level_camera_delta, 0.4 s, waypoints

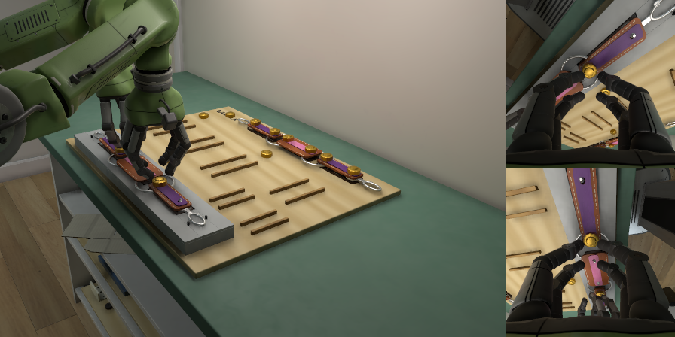R -162 366 770, -5 99 11, -88 1 -48, 19, tips 19 -17 147, 18 18 147, -18 18 147, -18 -18 147. L -236 366 896, 12 99 -2, 11 0 99, 18, tips 18 17 147, 18 -17 147, -18 -17 147, -18 17 147. Base. Camera 442, 1 43 90, 100 -2 0

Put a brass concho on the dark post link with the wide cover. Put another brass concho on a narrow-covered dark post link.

R490489577504494503501t500500500i500500500m500501500r500500500 L563490640501476500501t500500501i500499500m500500500r500500500 B500500500
